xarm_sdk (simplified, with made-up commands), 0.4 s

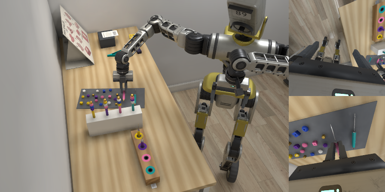R 158 -580 55, 20 4 -98, -30 95 -2, 12. L 402 -33 340, 0 0 -100, 0 -100 0, 110. Base. Camera 1224 -125 1113, -69 -21 -69, -28 96 -2
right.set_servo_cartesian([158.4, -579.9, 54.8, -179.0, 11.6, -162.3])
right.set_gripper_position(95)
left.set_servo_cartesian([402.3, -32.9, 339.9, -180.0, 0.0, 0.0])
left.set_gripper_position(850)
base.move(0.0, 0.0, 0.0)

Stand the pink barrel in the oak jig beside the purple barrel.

right.set_servo_cartesian([179.0, -568.1, 158.1, -168.1, 14.4, -145.5])
right.set_gripper_position(2)
left.set_servo_cartesian([402.2, -32.7, 340.0, -180.0, 0.0, 0.0])
